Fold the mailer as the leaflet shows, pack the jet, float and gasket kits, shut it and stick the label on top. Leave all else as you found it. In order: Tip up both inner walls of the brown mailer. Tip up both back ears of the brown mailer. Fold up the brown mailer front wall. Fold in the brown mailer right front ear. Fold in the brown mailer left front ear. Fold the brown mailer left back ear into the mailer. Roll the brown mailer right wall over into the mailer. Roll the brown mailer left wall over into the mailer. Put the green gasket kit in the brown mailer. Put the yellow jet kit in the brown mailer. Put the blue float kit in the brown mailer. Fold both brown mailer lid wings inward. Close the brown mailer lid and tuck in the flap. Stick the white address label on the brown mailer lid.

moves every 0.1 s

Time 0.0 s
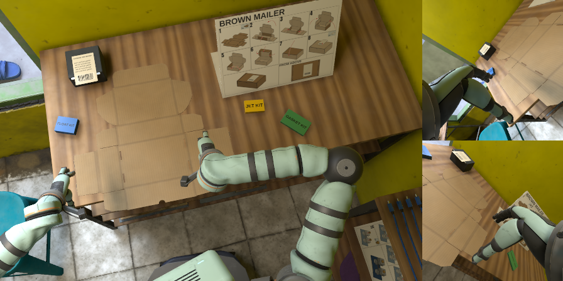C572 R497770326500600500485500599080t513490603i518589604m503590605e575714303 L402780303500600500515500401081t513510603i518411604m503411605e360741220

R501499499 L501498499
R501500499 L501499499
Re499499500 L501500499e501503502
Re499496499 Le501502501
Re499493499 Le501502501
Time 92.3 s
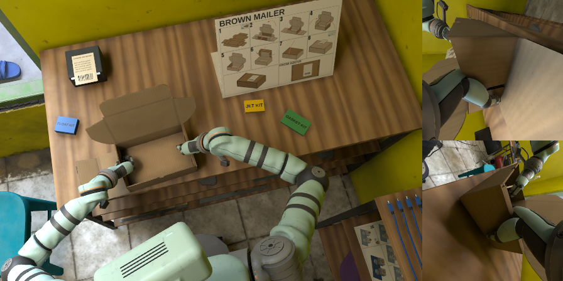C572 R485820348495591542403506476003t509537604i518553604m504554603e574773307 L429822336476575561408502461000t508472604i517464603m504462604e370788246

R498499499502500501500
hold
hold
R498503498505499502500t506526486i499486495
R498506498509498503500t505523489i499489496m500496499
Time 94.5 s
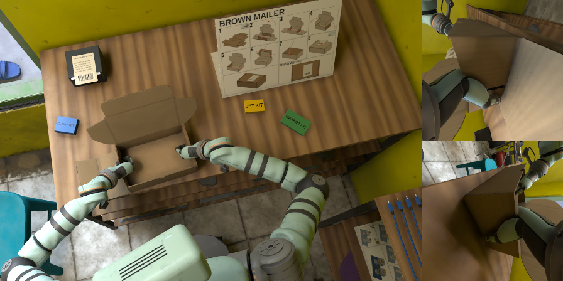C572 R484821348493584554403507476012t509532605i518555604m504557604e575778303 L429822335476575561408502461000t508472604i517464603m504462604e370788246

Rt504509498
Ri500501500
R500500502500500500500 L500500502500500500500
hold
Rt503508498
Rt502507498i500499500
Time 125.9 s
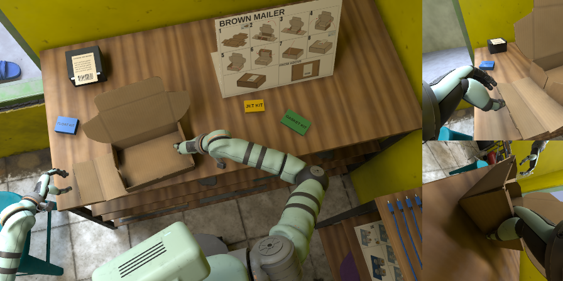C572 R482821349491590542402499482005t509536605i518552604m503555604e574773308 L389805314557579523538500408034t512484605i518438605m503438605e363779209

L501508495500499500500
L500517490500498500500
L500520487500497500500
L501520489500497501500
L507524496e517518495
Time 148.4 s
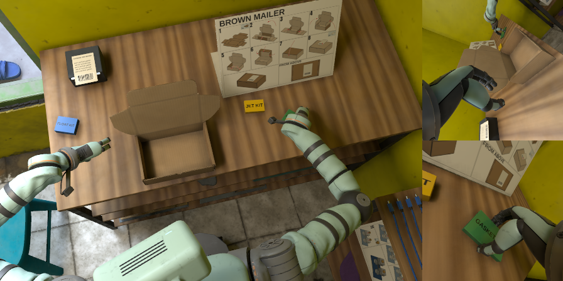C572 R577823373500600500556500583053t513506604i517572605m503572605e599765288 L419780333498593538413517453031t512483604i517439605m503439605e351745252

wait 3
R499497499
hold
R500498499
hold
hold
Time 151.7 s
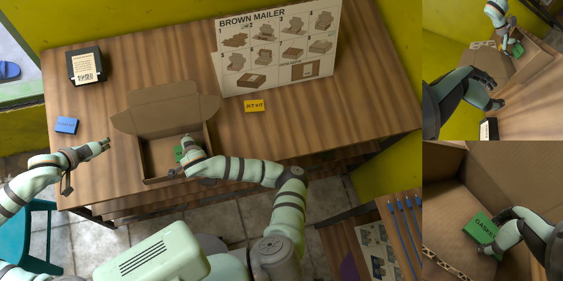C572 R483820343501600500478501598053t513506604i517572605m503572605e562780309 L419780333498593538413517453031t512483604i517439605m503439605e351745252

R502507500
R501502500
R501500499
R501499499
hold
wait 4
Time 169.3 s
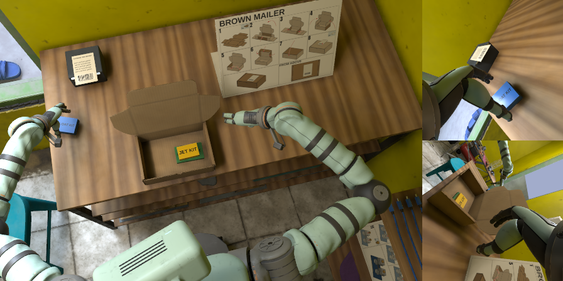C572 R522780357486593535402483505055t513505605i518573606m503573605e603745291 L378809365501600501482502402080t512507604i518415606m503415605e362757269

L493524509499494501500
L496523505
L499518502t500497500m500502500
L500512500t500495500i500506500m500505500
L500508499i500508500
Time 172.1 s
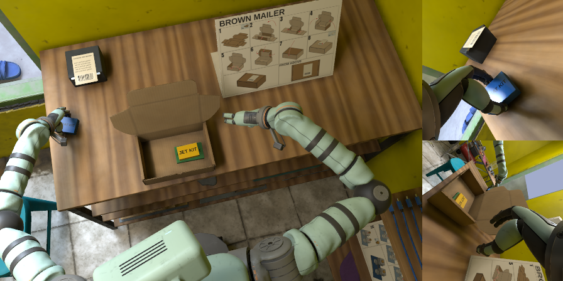C572 R522780357486593535402483505055t513505605i518573606m503573605e603745291 L376822368500600500488500401050t513492604i518430605m504429605e367763273

hold
Li500506500
Li500507500
L500493498t501488499
L501482497500499500500
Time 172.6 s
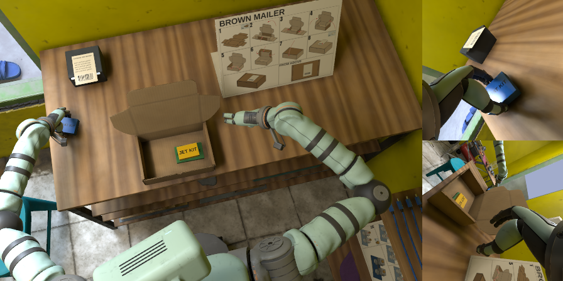C572 R522780357486593535402483505055t513505605i518573606m503573605e603745291 L376821367500600500487500401051t513493605i518430605m504430605e367763272

L505471492500498500500
L510463484501496501500
L519461476501495500500
L529465467501494498500
L537471462501495497500
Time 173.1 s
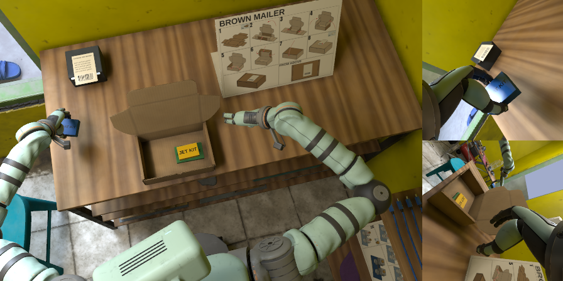C572 R522780357485593535402483504055t513505605i518573606m503573605e603745291 L385803358500600502496502400050t513493605i518430605m504430605e358754264

L542476462500496496500
L546480464500497496500
L549482466499497496500
L551485470499497496500
L554489475499497496500
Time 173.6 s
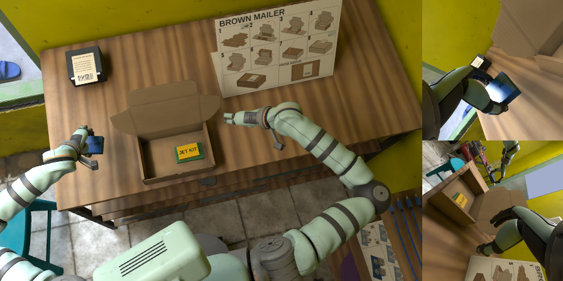C572 R522780357486593535402483505055t513505605i518573606m503573605e603745291 L410793339506600504503503400050t513493605i518430605m504430605e356751261

L557492483498496498500
L559496492498496500500
L560500498498495501500
L560503499498494501500
L558509499499493502500
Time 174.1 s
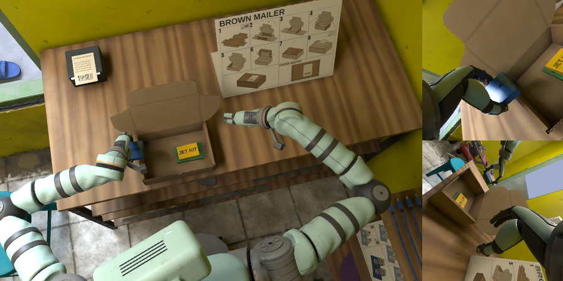C572 R522780357486593535402483505055t513505605i518573606m503573605e603745291 L443792336506600501512500401050t513493605i518430605m504430605e374756283

L554517498500493503500
L541525499500494503500
L524535503500495502500
L509538504500497501500
R498498499 L500535503e507515496
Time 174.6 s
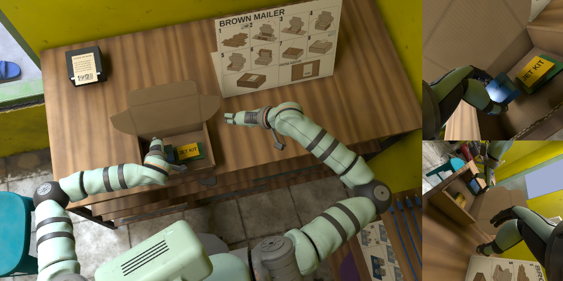C572 R523780357485593535402483505055t513505605i518573606m503573605e603745291 L462808337501600500522500403050t513493605i518430605m504430605e395766293

L497529502500500500500
L498521501
L499514500
L499509500
L499504499500500500500
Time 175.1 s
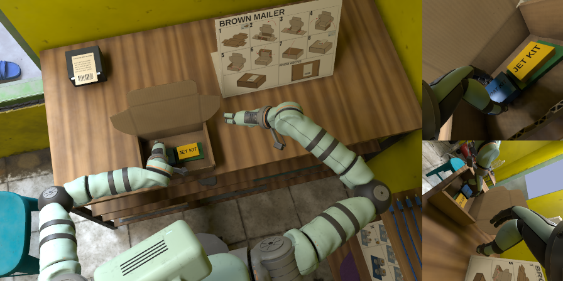C572 R523780357485593535402483505055t513505605i518573606m503573605e603745291 L462820339500600500522500403050t513493605i518430605m504430605e396770291

L498501499t499489499
hold
hold
hold
hold
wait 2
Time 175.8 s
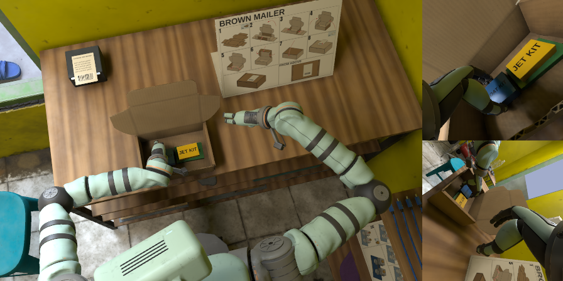C572 R523780357485593535402483505055t513505605i518573606m503573605e603745291 L461821339500600500522500403050t512493604i518430605m504430605e396770291

hold
Lt501495500i500503500m500502500
Lt501500500i500501500m500501500
Lt500501500i500499500m500499500
Lt500501500i500498500m500498500
Lt499501500i500497500m500497500
Lt499502500i500497500m500497500
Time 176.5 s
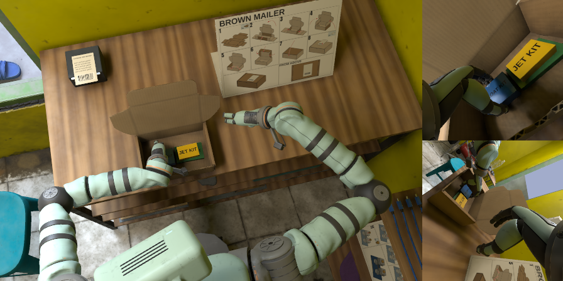C572 R523780357485593535402483505055t513505605i518573606m503573605e603745291 L461821339500600500522500403055t512495604i518428605m503428606e396770291

Lt500505500i500494500m500494500
hold
hold
hold
R497495502500497500500 L499492498
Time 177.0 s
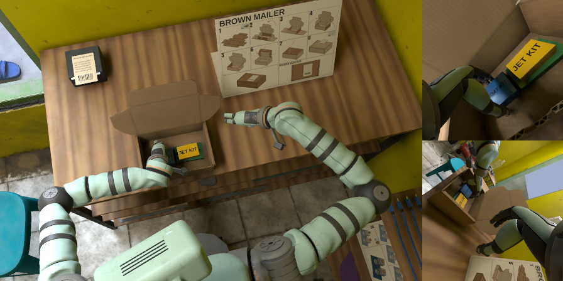C572 R523780357485593535402483505055t513505605i518573606m503573605e603745291 L461821339500600500522500403065t512500604i518422605m503422606e396770291

R493489508499491499500t500505500i500498500m500498500 L498482497501501500500
R486484514498486498500t500502500i500499500 L498471497501506500500
R476482520498480498500t500502500m500499500 L498461497501513500500
R469482521500477498500t500506500i500496500m500497500 L495458499502519501500
R466484520502476497500t500501500i500500499m500499500 L492460503503525501500
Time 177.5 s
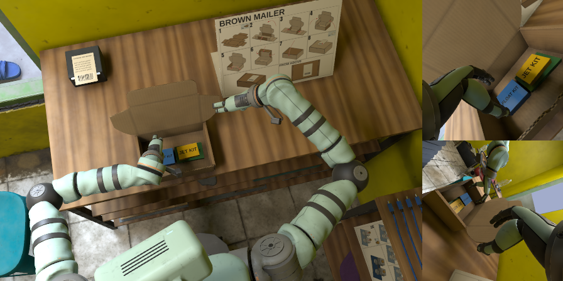C572 R513773366478594527404485475050t513508605i518571606m503572605e589748307 L460805338500600502504503400066t512500604i518422605m503422606e389762292

R467487517502477496500t500505500i500497500m500498500 L491462506503528502500t500495500i500504500m500505500
R470489515500477495500t500498500i500501500 L490463508503529503500
R476491513498479496500i500499500 L489466511503529503500t500495500i500504500
R482494511497482497500 L487469513503529503500t500495500i500504500m500505500
R489499508498487498500 L487472514503530502500t500498500i500501500m500501500
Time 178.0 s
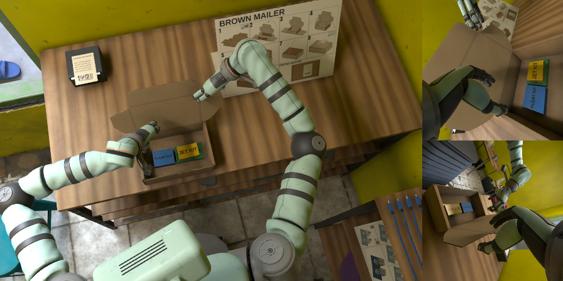C572 R498768374475596515422489438048t513509605i518569605m503570605e563743324 L455786344497600509451506413056t512495604i518427605m503427606e377748288

R495503503499494499500i500501500 L486476514504530501500t500494500i500503500m500502499
R499504500i500501500 L485479514505530501500t501500500i500500499
L485481514505530501500t500496500i500503500m500502500
L484482514505530500500t500499500
R501499498 L484484513505530500500t500496500i500503500
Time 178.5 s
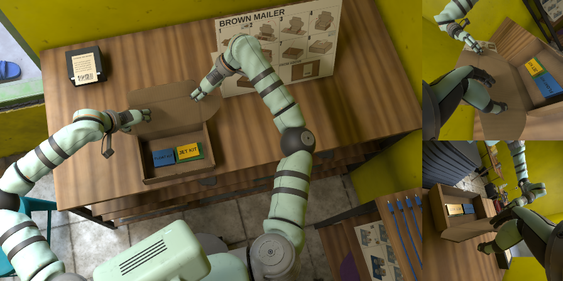C572 R496770375475596513426489434048t513509605i518570605m503570605e558742326 L447776351502599516415510449050t513491604i518429605m504429605e372744285

L484485511505530500500t500501500i500501500
L485484509505530501500t500501500
L486483507505529501500i500499500
L486484507505529501500
L489491508505525501500
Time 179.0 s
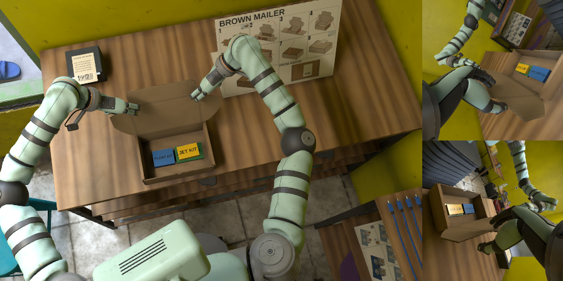C572 R496770375475596513426490434048t513509605i518570605m503570605e558742325 L438767358514597521401512510048t513491604i518431605m504430605e378743290

L493502509504517501500
L496508507502510501500
L498508503
L499505500
hold
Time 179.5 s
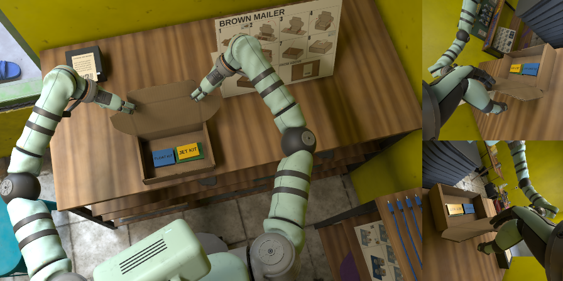C572 R496770375475596513426490434048t513509605i518570605m503570605e558742325 L436770362517596522404511528049t513491604i518430605m504430605e383743294

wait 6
L501499498
hold
hold
L500498499
hold
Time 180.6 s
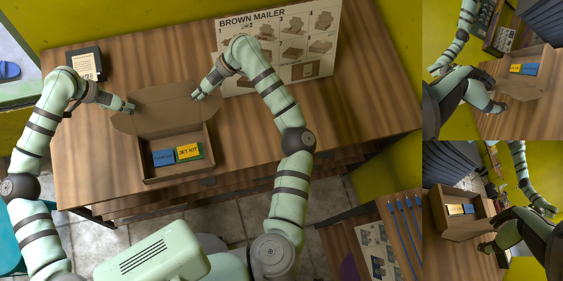C572 R496770375475596513426490434048t513509605i518570605m503570605e558742325 L436770362517596522404511527049t513491604i518430605m504430605e383743294

R501498498501501499500 L501498498
R501502497 L502503497501501501500
R501510495 L502511495
R501515495 L501515495
R501514495 L500514495
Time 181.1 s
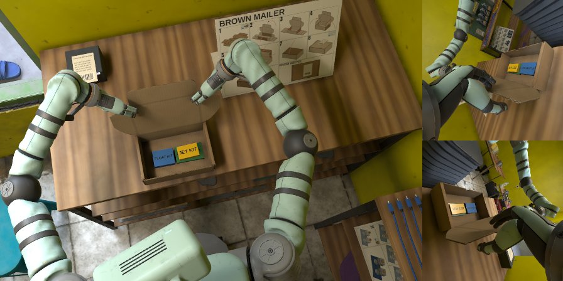C572 R497774374476596514425491434048t513509605i518570605m503570605e560745325 L436774361516596522405509528049t513491604i518430605m504430605e383746293

R500511495501505499500 L502511495500494501500
R498505494502515498500 L504505494501485503500
R498500492502521497500 L504500493501479504500
R499498490501524496500 L504498492500476503500
R498498491500524497500t501501500 L505498493499476502500
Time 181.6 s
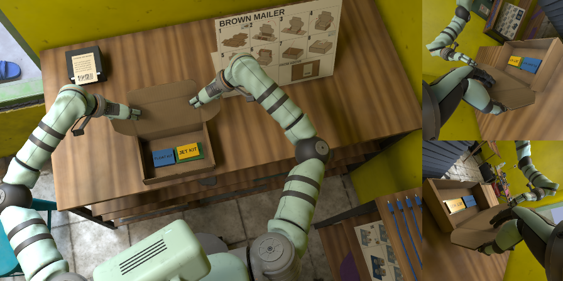C572 R497778372484597521411495454049t511508605i518570605m504570605e570748320 L438778359506597526400505504050t511492604i518430605m504430605e376748288

R497499492499524497500 L506498494498476502500
R496499493498524498500 L506498496497477502500t504499500m499500500
R495499494497523498500t504502500 L507499496496477501500
R494499494497521498500t505502500 L508499497497478500500t505498500m498499500
R492499494497520499500m499502501 L509498497497480499500t505498500
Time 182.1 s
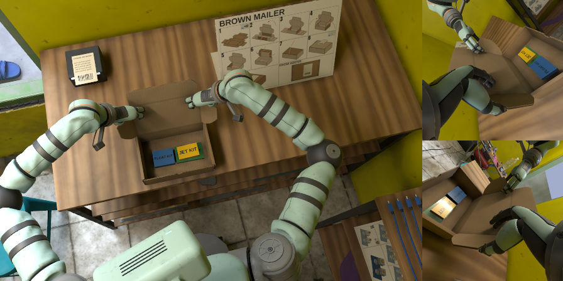C572 R495777368501598521400501501048t510508604i518570605m504568605e576744318 L441777356491598519410500457048t510492604i518430605m504433605e373743287

R491498494497518500500t506502500m499503501 L509498497497482499500t506498501
R491499494497516501500m499504501 L510499498498484498500m499496501
R490499495498513502500t505502500m499504500 L511499500498486498500t505498501
R489498496498510502500m499504500e495496503 L512499500499490498500m499496500
R488499495499506501500e494495504 L512499500500494498500m499496500
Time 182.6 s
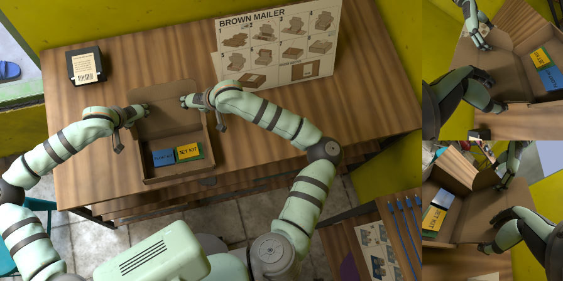C572 R490777365504599515404500528048t513509604i518570605m503570605e575742319 L447777355490599512425500434049t514492605i518430605m503430605e376740289

R488499495e491500505 L512499500
R490498497 L510499500500500500500t501499500i500501500m500499500
R495498498m501500500 L505498500t500495500i500504500m501502500
R502499499 L498498499t499491499i500506500m501505500
R508498500t501502500 L492498497500499500500t500489499i500507500
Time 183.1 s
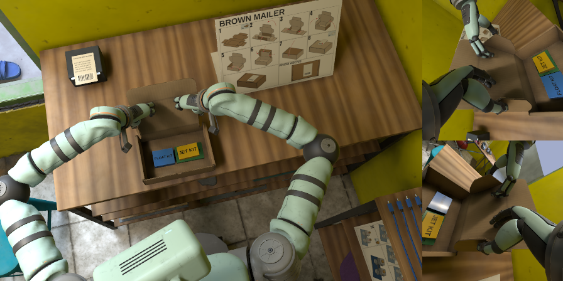C572 R486777364504599515404500530050t514508604i518570605m503571605e573741320 L450777356490599512426501433049t514492605i518432605m503429605e378740291

R512498501500499500500m500499500 L488498496500501500500t499500500i500497500m501500500
R513498503501495499500 L487498497501506501500t500504500m500498500
R512499504502490498500t500503501 L487499498501511502500t500506500
R510499504503486499500t499503501m500499500 L488499499502514502500t500504500
R509498504503484500500 L490498500503516501500
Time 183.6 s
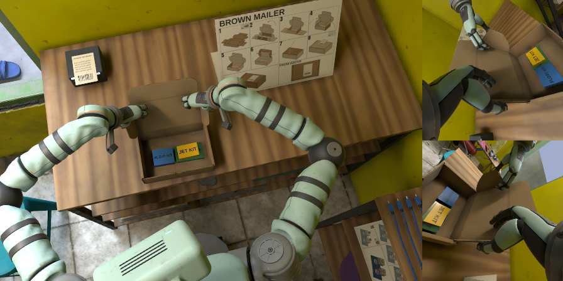C572 R493777366503598518401500516048t515510605i518570605m503570605e576742318 L443777355490598515417500444049t512492605i518431605m503430605e374741288

R507496503503483501500t498501500 L491496500503516500500t500501500
R505495502502487502500 L493495500502513500500t500499500
R503497500501494501500t499498499 L497497499501506500500t500498500
hold
hold
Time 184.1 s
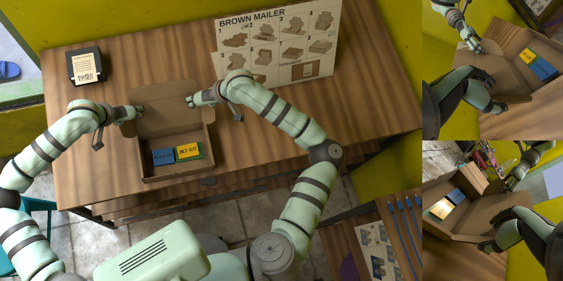C572 R495776368498598521400498497048t513510604i518570605m503570605e577744318 L441776356493598520408502460050t512492605i518431605m503430605e373742286

hold
hold
R499491501 L499491501
R499483502 L499483503
R499479503 L499479503
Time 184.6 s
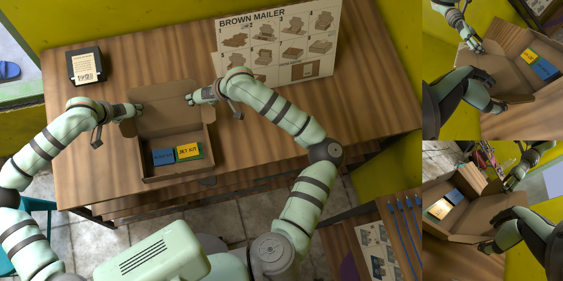C572 R495773369498598521400498498048t513509604i518570605m503570605e576742318 L440773357493598520408502460049t512492605i518431605m503430605e373740287

R500478504499501502500t500501500i500499500 L498478503500499498500t500498500i500501500m500501500
R505480506492507511500m500499500 L493480504498493487500t500496500i500503500
R508481509486513521500 L488482505496487475500t500499500i500501500
R505481512484516526500 L489481508495484469500
R500480514484517527500 L494480512495483468500
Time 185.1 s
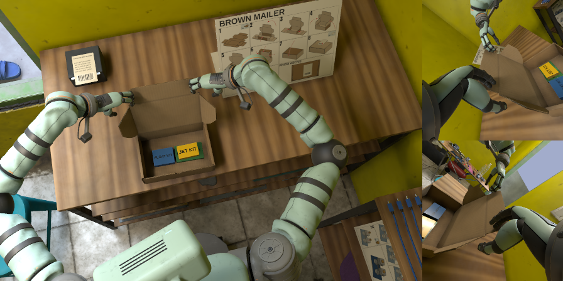C572 R496762373474596506405474516047t513509604i518569605m503569606e578743317 L438762360521596516421527445046t513490605i518432605m503431605e369742283

R494483513483517527500 L500484515495483469500
R490488511483517527500 L504488515495483469500
R489492508483517527500 L506492512496483468500
R490495505484516525500 L507495508496484470500
R494497502491510516500 L504497503498490482500
